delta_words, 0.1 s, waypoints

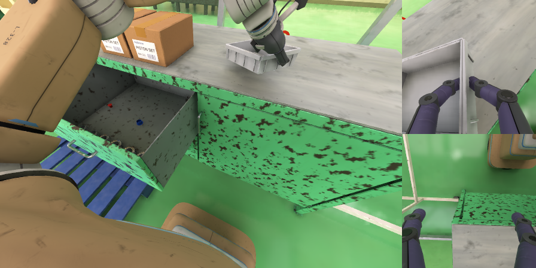R 544 15 -11, 0 100 0, -90 0 43, 126, tips 0 -74 146, 0 74 147. L 232 181 422, 66 64 40, 35 20 -91, 0, tips 0 5 146, 0 -10 146. Camera 280, 0 79 61, 100 0 0

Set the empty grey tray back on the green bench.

R right 0 L right 13 down 12 away 4 tipnear 2 ccw 2 tipright 3t500480489i500535476
